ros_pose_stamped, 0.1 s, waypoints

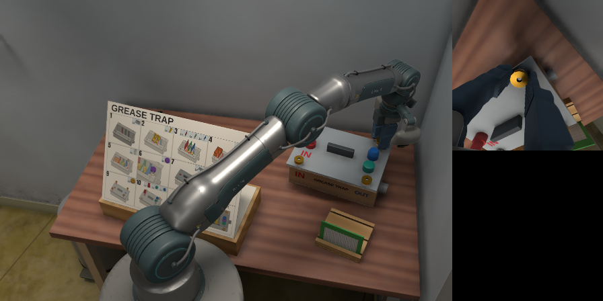R 347 -686 140, 0 1 -100, -100 0 0, 27. Base. Camera -573 -78 1197, 69 -10 -72, -20 -98 -6
pose: {position: {x: 0.3474, y: -0.6862, z: 0.1401}, orientation: {x: -0.708, y: 0.706, z: 0.001, w: 0.004}}
gripper: {position: 0.0273}
base: {forward: 0.0000, left: 0.0000, turn_left: 0.000}

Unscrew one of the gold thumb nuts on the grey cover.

pose: {position: {x: 0.3483, y: -0.6890, z: 0.1403}, orientation: {x: -0.751, y: 0.660, z: -0.001, w: 0.001}}
gripper: {position: 0.0233}
base: {forward: 0.0009, left: -0.0004, turn_left: 0.000}
